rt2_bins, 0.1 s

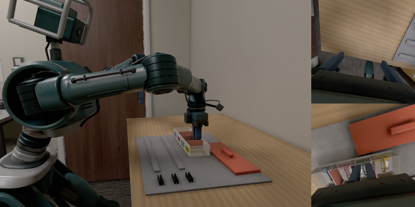R 526 -72 28, 1 -1 -100, -1 -100 1, 15. L 344 282 146, 0 0 -100, 0 -100 0, 110. Base. Camera 258 -800 305, 15 98 -16, 99 -16 -2

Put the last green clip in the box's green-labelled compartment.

0 128 128 128 128 128 128 196 128 128 128 128 128 128 0 128 128 128
